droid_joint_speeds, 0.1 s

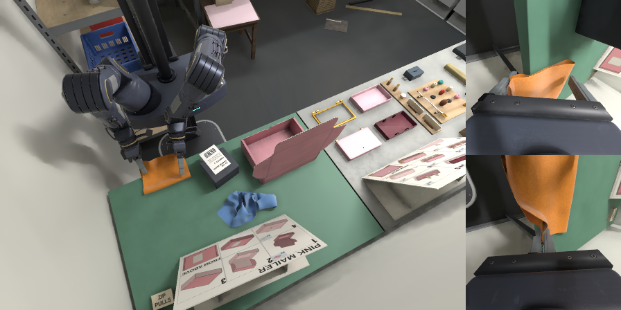R joints -12 56 -37 151 -15 -61 -85, 330 -246 850, 58 -1 -81, 81 1 58, 3. L joints -29 75 16 122 36 -60 74, 367 -104 824, 61 -30 -73, 77 1 64, 108. Torso joints 563. Base. Camera 855 -50 1754, -42 17 -89, 42 91 -3

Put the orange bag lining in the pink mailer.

[0.00, 0.00, 0.00, 0.00, 0.00, 0.00, 0.00, 0.97, -0.01, -0.21, 0.05, 0.05, 0.18, 0.16, -0.12, 0.02, 0.000, 0.000, 0.000, 0.00]
